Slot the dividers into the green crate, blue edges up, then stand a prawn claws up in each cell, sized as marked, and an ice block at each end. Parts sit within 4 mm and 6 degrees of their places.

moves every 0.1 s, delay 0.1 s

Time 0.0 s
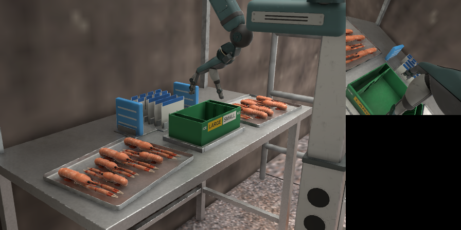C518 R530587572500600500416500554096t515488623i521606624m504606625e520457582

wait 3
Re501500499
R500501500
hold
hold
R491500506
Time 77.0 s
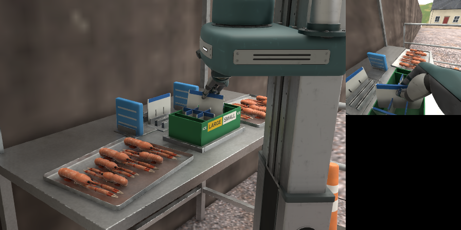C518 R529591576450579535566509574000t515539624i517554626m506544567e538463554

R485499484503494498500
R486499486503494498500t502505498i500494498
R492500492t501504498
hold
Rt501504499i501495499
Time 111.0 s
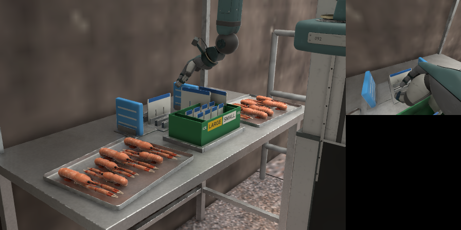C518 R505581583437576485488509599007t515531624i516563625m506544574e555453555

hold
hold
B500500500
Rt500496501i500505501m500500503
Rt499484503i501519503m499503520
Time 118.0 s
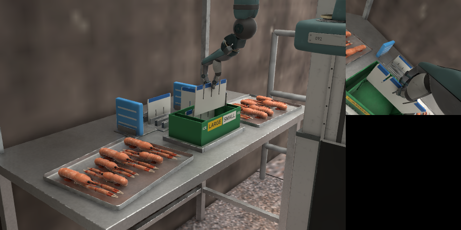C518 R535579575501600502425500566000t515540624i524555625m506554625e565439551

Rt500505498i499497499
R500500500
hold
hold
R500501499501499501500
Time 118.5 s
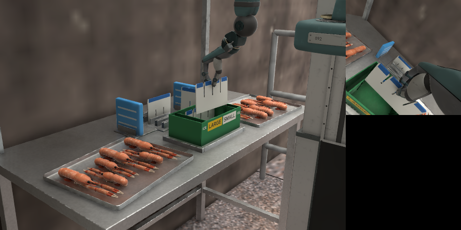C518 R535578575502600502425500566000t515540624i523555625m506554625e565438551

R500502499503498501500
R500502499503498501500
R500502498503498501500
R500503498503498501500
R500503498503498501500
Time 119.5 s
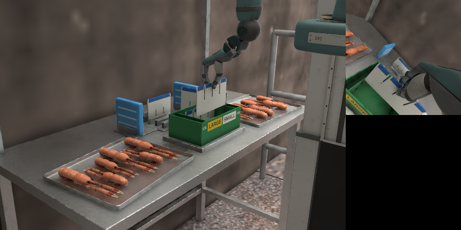C518 R535580574499600509422494562000t515540624i523555625m506554625e563441552

R500502500501500501500
R500505500
R500506500
R500506500
R500507500
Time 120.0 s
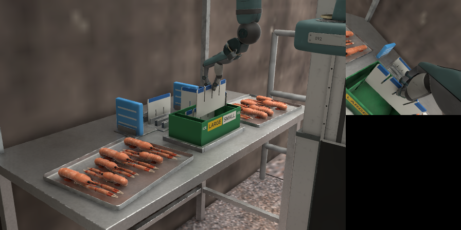C518 R535582574498600509422493562000t514540624i523555625m506554625e562444553

R500507500
R500507500
R500506500
hold
R500501500
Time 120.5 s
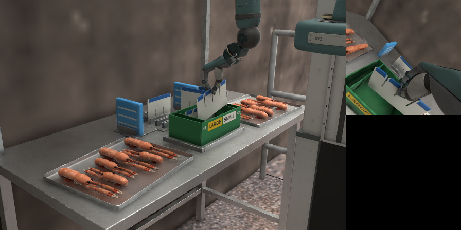C518 R535585574498600509422492562000t514540625i523555625m506554625e560447555

hold
hold
R500491499
R499483499
R495481494500498500500
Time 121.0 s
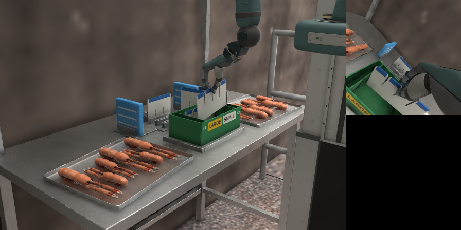C518 R535582574498600509422493562000t514540625i523555625m506554625e562443553

R491484489500496500500
R489489487500495500500
R488493488500495500500
R493498493
R499503498
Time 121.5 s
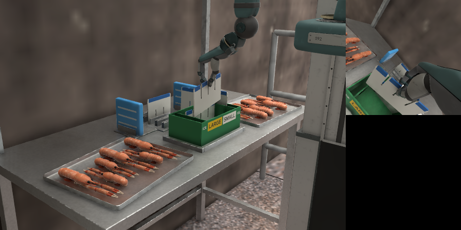C518 R530577569497600510418492556000t514540625i523555625m506554625e562438547

R502506503500501501500
R504506505500502501500
R504504505500502500500
R504504504
R504504504500501500500
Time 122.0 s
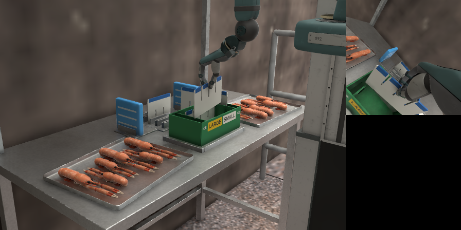C518 R532579571497599510419492558000t514540625i523554625m506554625e561441550

R504504504500502500500
R504504504
R504504504500501500500
Ri500499500m500496498
hold
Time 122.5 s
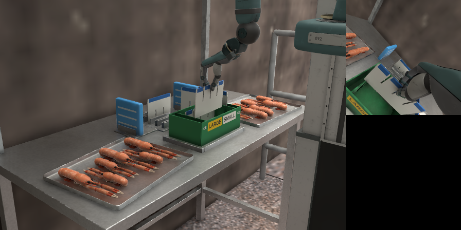C518 R533581573498599510420492560000t514540625i523555625m506554625e561443552

R500500500500500500500
hold
R500499501
R501496501
R502493501500501500500
R504494503500502500500
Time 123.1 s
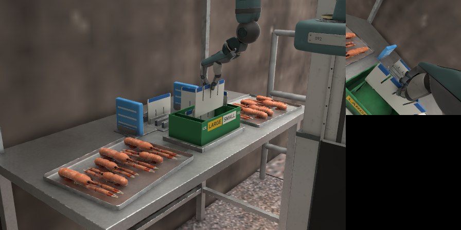C518 R534580573498600510421492561000t514540625i524555625m506554625e562441552

R505497505499502500500
R504501505499502500500
R503502505500502500500
R502502503500501500500
hold
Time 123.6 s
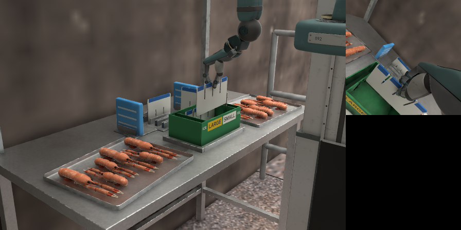C518 R536580575498600509423493563000t514540625i524555625m506554625e564441553

hold
hold
R498499498500499499500
R497499497499499499500
R497499496499499499500
R498500497
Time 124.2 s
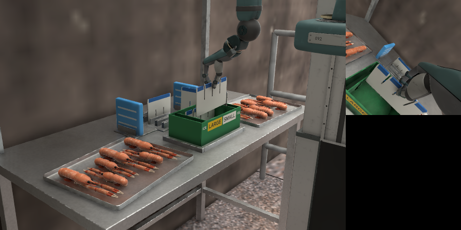C518 R535580574499600508422494562000t514540625i524555625m506554625e563441552

R499501498
R499502499
R500503500
R500503500500500500500
R500503500
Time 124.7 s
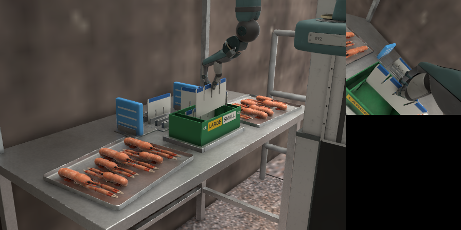C518 R534581574499600508422494562000t514540625i524555625m506554625e563442552

R500503500
R500502500
hold
hold
R500502500
R500504500t501505499i500497499
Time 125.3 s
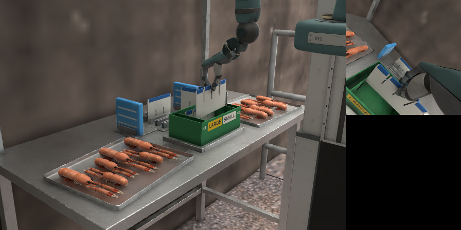C518 R534582574499600508422494562000t514540625i524555625m506554625e562443553

R500505500
R500505500
R500505500
R500505500
hold
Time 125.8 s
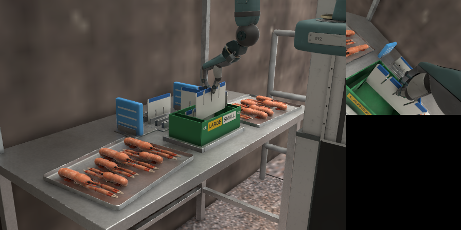C518 R534585574499600508422494562000t515540625i524555625m506554625e560446554

hold
hold
R501505500499502501500
R501510501498503501500
R501512503498504502500
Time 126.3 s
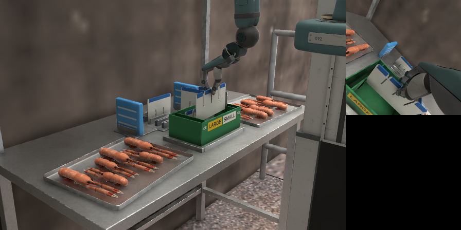C518 R535587574498600507423494564000t515540625i524555625m506554625e560448555

R501513503499504502500
R501515501499503501500
R501517500
R500520500
R500523500
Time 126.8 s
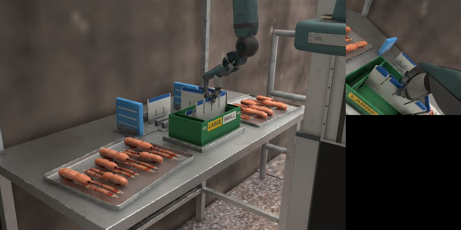C518 R535595574497600505426494567000t515540625i524554625m506554625e557457559

R500522500
R500519500
R500514500
R500509500
R500504500
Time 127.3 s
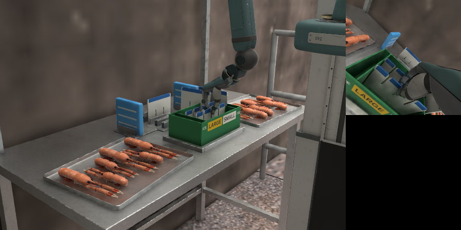C518 R535605575497600505426494567000t515540625i524554625m506554625e554466562

hold
hold
R500500500500500500500
hold
hold
hold
R500500500
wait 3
Rt501504499i500499500m500498500
Rt500501500i500499500m500499500
Rt500499500i500501500m500501500
Rt500497500i500504500m500503500
Rt500494500i500506500m500506500
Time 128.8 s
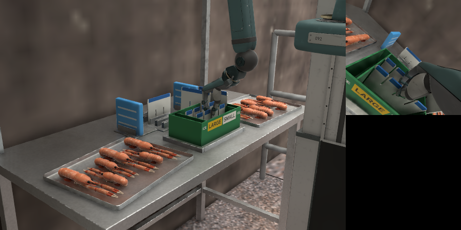C518 R535605575497600505426494567002t514538625i524555625m507555625e554466562

Rt500492499i500507500m500507500
Rt501495499i500504500m500504500
hold
R500498500t501500500
R500493500
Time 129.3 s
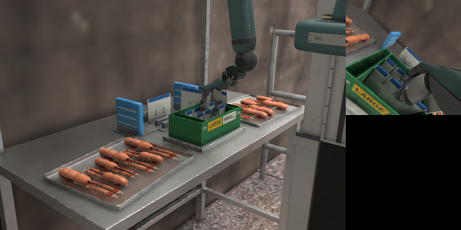C518 R535605575497600505426494567015t515532624i524561625m507561625e554466562

R501487499
R501480499
R500477500
R500480500
R500485500
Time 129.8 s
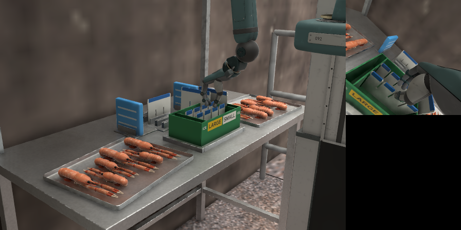C518 R535595574496600505426494567014t515532624i524561625m507561625e557456559

R500492500
hold
hold
hold
B503500497
B511500487
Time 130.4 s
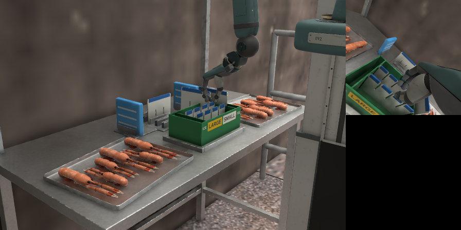C518 R535593574497600505426494567014t515532624i524561625m507561625e558454558

B521500474
R499500499500501500500 B531499461
B541498451
B549497442
B555497435
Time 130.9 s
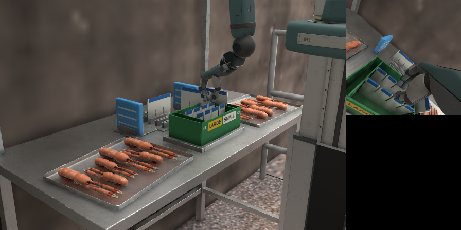C518 R533593575497600505436494577014t515532624i524561625m507561625e552454555

R499501500 B560496429
B563496425
B564495424
B563496425
B561496428
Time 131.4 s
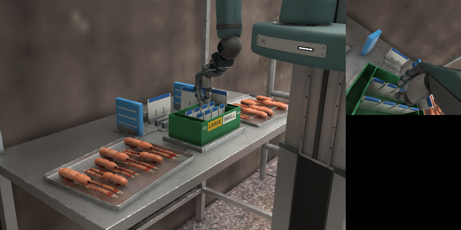C518 R527593576498600506460494591014t515532624i524561625m507561625e539454551

B557496433
B551497439
B543497450
B535498460
B525499472
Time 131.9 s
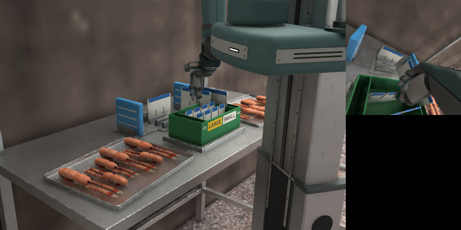C518 R522593578500600506482494598014t515532624i524561625m507561625e530454551

R500499500 B514499485
R500499500
hold
hold
hold
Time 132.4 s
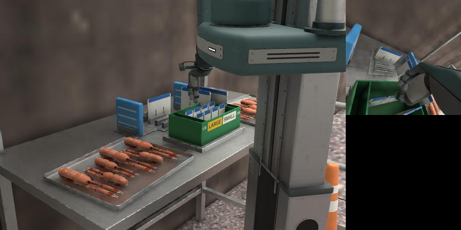C518 R520593578500600506485494599014t515532624i524561625m507561625e528454551

hold
Ri500501500 B500500500
Rt499493502i499510503m499494495
Rt499478502i497526503m498483480
Rt500465500i495535500m499483463
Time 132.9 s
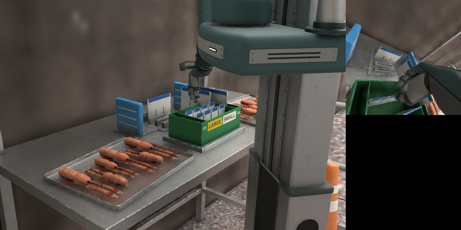C518 R520593578500600506485494599019t515528626i524568627m506557622e528454551

Rt501464497i496533496m499490459
Ri497520495m501499475
Ri495508497m501500489
Rm501500495
Rm501500496
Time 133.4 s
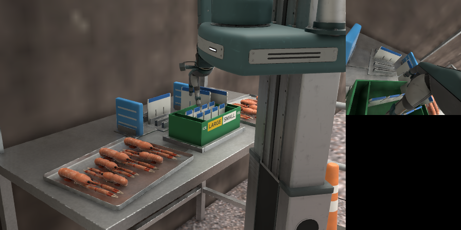C518 R520593578500600506485494599069t515489623i517603625m506543578e528454551

hold
R500496501500501501500t500508501i500490501
R500486505501505504500t500511501i500487501
R500479512502510508500t500514501i500488500
R500481519504516514500t500512500i500491499
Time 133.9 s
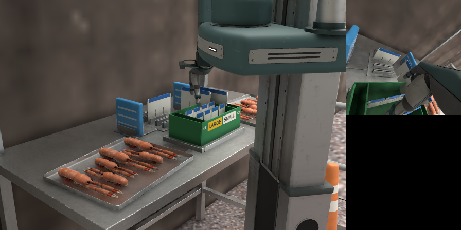C518 R520589580496600507491493599055t516497624i515592626m507543575e529450549

R501488525505521519500t500512500i500489500
R502494527505523521500t500512500i500488500
R503498527505523522500t500512500i500488500
R504500526506522522500t500510500i500488500
R505500525506521523500t500509500i500488500
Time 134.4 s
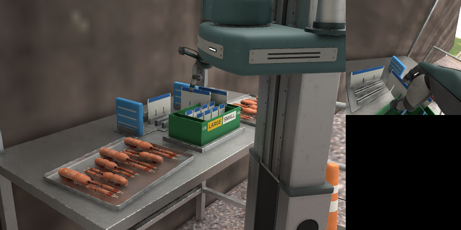C518 R520584594466591523533489594029t516516625i515575625m507543575e531453551

R507500524505520523500t500509500i500493500
R508500521505518521500t500510500i500494500
R507500516504513516500t500502499i500496499m500500499
R505499510503509510500t501511497i502484496m500500498
R503500504502504505500t500502499i500498499m499500500
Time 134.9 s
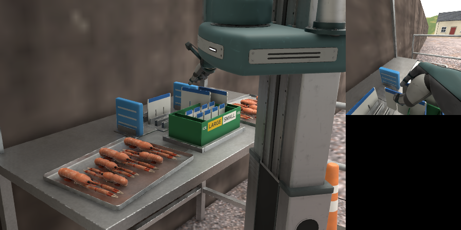C518 R522583605447573544563499578012t516527624i515563625m507543574e534460554

Rt501514496i502489496m500500498
Rt499497501i499507502m500500501
Rt500502500i500498500m500501500
R501503500t499494503i498508503m500500501
R501511500498499498500t499498501
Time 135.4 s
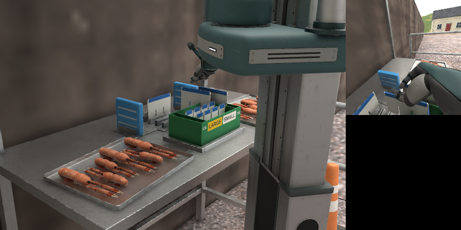C518 R522583606446571546564500576003t516533623i516558624m506544574e534461555

R502517500
R502518500498499498500
R501515500i500501500
R500513500
R500511500
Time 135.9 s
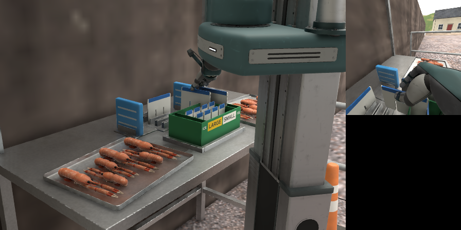C518 R523592606447573543563500577007t515531624i515562626m506543574e534468557

hold
hold
Rt500502501i500496500
Rt500503501i500495500
Rt500504500i500495500
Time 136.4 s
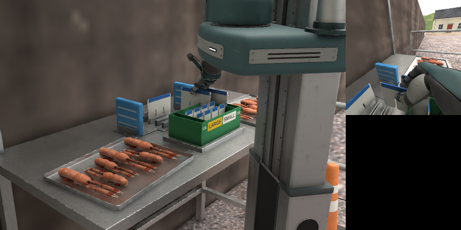C518 R523594606447573543563500577006t515531624i515561626m506543574e534469558

Rt500506500i501494500
Rt500506500i501494500
Rt500505500i501494500
Rt500505500
Rt500503499i500497499
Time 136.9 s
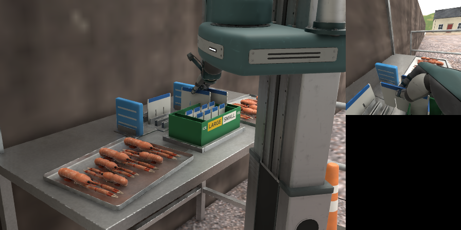C518 R523594606447573543563500577000t515538625i516554626m506543574e534469558

Rt501505498i501494498m500500498
Rm500500497
Rt500507498i501493498m500500497
Rm500500497
Rm500500497
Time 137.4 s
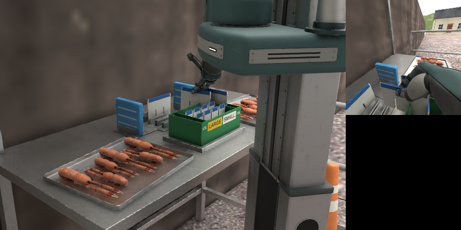C518 R523594606447573543563500577000t515539625i516553626m506543571e534469558

hold
hold
R499500500
Rt501506498m500501499
hold
hold
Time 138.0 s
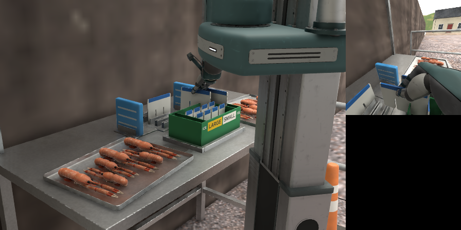C518 R523594606447573543563500577000t515539625i516553626m506544568e534469558

R500495501
R500489501
R500484500
R500480500
R500475500
